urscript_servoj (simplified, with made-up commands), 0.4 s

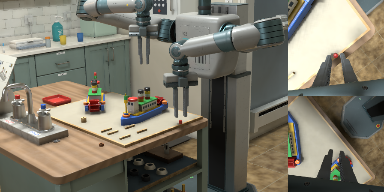R joints 109 28 -80 131 115 -93 63, 385 -77 211, 0 0 -100, -68 74 0, 18. L joints 109 49 -113 127 -85 76 -48, 484 236 53, 0 -1 -100, -85 53 0, 25. Torso joints 630. Base. Camera 1738 1391 611, -65 -71 -27, -73 68 -3
right: servoj([1.9045, 0.4806, -1.3883, 2.2848, 2.0072, -1.6235, 1.0984])
right: rq_move(219)
left: servoj([1.9010, 0.8578, -1.9685, 2.2104, -1.4838, 1.3241, -0.8319])
left: rq_move(205)
set_torso([0.630])
set_base([0.000, 0.000, 0.0000])

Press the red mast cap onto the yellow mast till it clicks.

left: servoj([1.8649, 0.8498, -2.0048, 2.2098, -1.5405, 1.2838, -0.8181])
